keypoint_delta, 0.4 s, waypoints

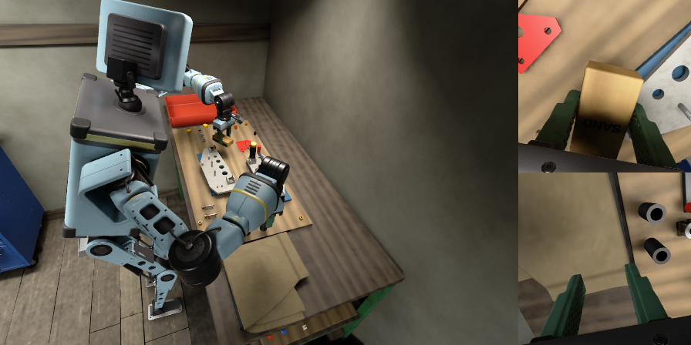R 84 701 558, 0 100 0, -34 0 94, 41. L -106 786 1110, 0 100 0, -57 0 -82, 49. Base. Camera 903, 6 67 74, 100 -9 0

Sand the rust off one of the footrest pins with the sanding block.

R500498500500501500500500500 L497488401500500512503501485 B500500500
